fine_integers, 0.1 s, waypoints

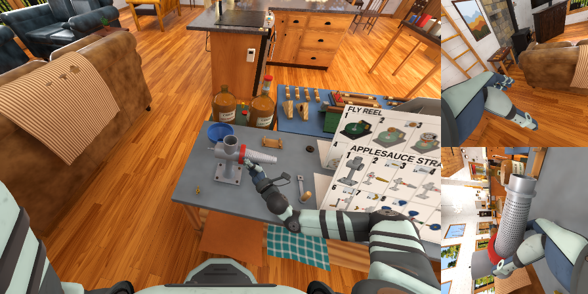R 512 -95 165, 56 68 47, 75 -16 -64, 81, tips 13 -9 104, 20 88 105, 5 89 105, -8 34 55. L 406 444 571, 40 28 -87, 57 -82 0, 81, tips 13 10 103, 18 -89 104, 3 -89 105, -11 -90 102. Base. Head 0 50. Camera 131 -1 678, 64 0 -77, 0 -100 0
51230,-9504,16495,-11698,-407,-12834,8060,1307,-922,10358,1957,8833,10458,499,8911,10544,-815,3376,5501,40632,44364,57107,-27687,-8628,-7235,8060,1260,1029,10332,1776,-8899,10427,333,-8948,10526,-1057,-9013,10209,0,0,0,1,8717

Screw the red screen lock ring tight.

51430,-9104,16695,-11703,-411,-12830,6880,1302,-59,10414,1957,7933,10558,499,8011,10544,-796,3363,5489,40665,44430,57091,-27691,-8634,-7247,8060,1259,1026,10333,1776,-8897,10428,333,-8946,10526,-1057,-9014,10208,-53,1,1,10,8718
